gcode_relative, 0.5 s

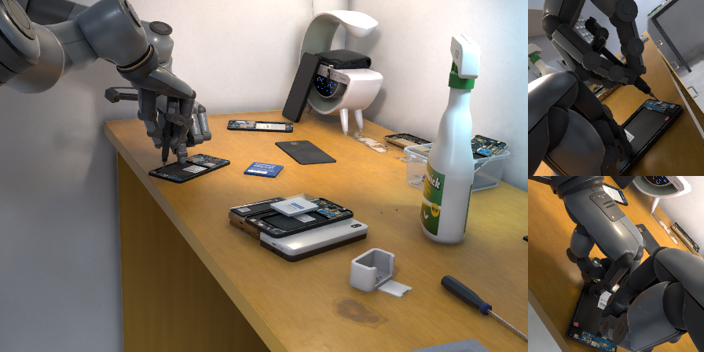R 493 -80 66, 1 0 -100, 98 21 1, 0, tips 21 39 123, 24 51 123, 6 56 125, -14 43 56. L 548 -53 16, 0 -47 -88, 1 88 -47, 0, tips 23 -44 81, 23 -39 120, 6 -44 75, -13 -40 67. Base. Camera 20 -1060 377, 54 78 -32, 83 -56 4

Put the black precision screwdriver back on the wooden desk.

T1 G91 G1 X-0.2 Y0.5 Z-4.3
